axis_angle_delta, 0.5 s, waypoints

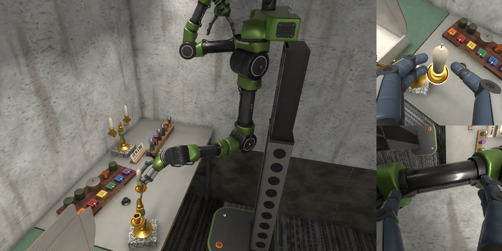R 269 -207 1615, 0 0 -100, 100 0 0, 126, tips 0 -75 146, 12 74 147, -12 74 147. L 498 472 1085, 68 36 -64, 46 -89 -1, 37, tips 0 28 145, 12 -27 146, -12 -26 147. Base. Camera 48 1271 1854, 24 -84 -49, -96 -27 -1

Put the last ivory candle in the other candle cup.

right position: -0.1 -0.1 0.0
left position: -1.7 -5.9 3.8; rotation: 0.00 0.02 -1.00 3.3; gripper: 4.0; thumb: 0.0 0.1 0.0; index: 0.0 -0.1 0.0; middle: 0.0 -0.1 0.0
base: 0.0 0.0 0.0
